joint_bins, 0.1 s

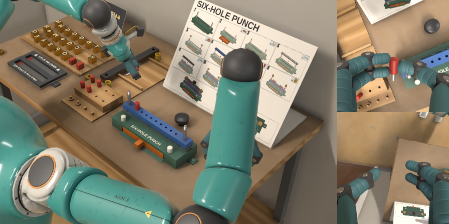R joints 152 112 -93 111 -66 112 109, 381 -413 213, 0 0 -100, -25 97 0, 40, tips 0 -29 146, 12 28 146, -12 28 146. L joints 138 58 -84 113 -92 79 -29, 526 43 147, 43 -9 -90, -41 -91 -11, 9, tips 0 15 129, 12 -11 130, -12 -11 130. Torso joints 348. Base. Camera -193 -803 909, 55 54 -64, 71 -71 1

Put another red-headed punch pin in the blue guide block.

128 128 128 128 128 128 128 82 128 128 128 128 128 128 128 128 128 130 123 126 137 111 129 149 0 128 128 128 128 128 128 128 128 128 128 128 128 128
